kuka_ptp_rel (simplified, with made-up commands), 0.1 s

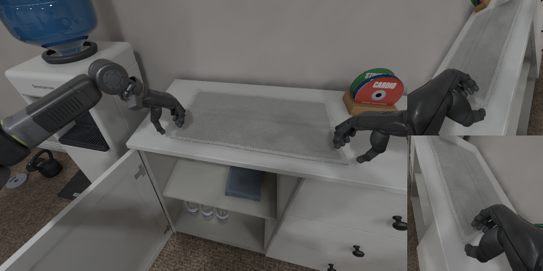R joints 112 55 -97 94 98 -51 -5, 599 -223 412, 2 2 -100, 74 67 3, 40, tips 15 19 124, 21 74 125, 4 74 125, -13 74 122, -27 77 109. L joints 90 56 -67 91 90 -65 -11, 601 259 411, 1 -2 -100, -74 67 -2, 40, tips 15 -19 124, 21 -74 125, 4 -74 125, -13 -74 121, -28 -77 109. Torso joints 144. Camera 195 24 789, 70 23 -68, 26 -96 -6

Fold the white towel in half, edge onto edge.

R: PTP_REL {A1 -0.90, A2 -0.18, A3 0.00, A4 -0.24, A5 -0.39, A6 1.07, A7 -0.16}
R: GRIP(39.9)
L: PTP_REL {A1 -0.83, A2 -0.23, A3 0.00, A4 -0.37, A5 -0.09, A6 1.03, A7 -0.35}
L: GRIP(40.2)
